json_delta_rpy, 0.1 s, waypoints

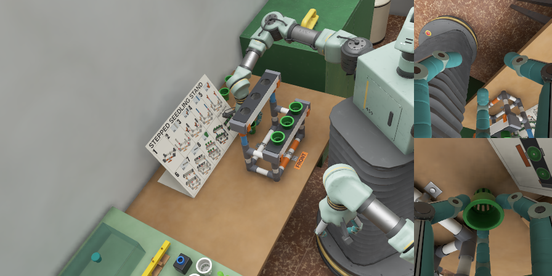R 396 -417 45, -6 9 -99, -53 -85 -4, 38, tips 0 -27 146, 23 13 146, -24 14 146. L 415 237 271, -1 -6 -100, 98 20 -2, 62, tips 0 39 146, 34 -19 146, -34 -20 146. Base. Camera 747 670 1329, -9 -65 -75, -91 36 -20

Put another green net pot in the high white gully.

{"right": {"position": {"x": 1.8, "y": -0.1, "z": 7.5}, "grip": 0.16, "thumb": {"thumb_x": 0.0, "thumb_y": 7.5, "thumb_z": -2.3}, "index": {"index_x": -11.1, "index_y": -6.3, "index_z": -4.3}, "middle": {"middle_x": 10.8, "middle_y": -6.2, "middle_z": -4.2}}, "left": {"position": {"x": -0.2, "y": 0.4, "z": 0.0}, "thumb": {"thumb_x": 0.0, "thumb_y": -0.7, "thumb_z": -0.1}, "index": {"index_x": -0.3, "index_y": 0.2, "index_z": -0.1}, "middle": {"middle_x": 0.5, "middle_y": 0.0, "middle_z": -0.1}}, "base": {"forward": 0.0, "left": -0.2, "turn_left": 0.0}}
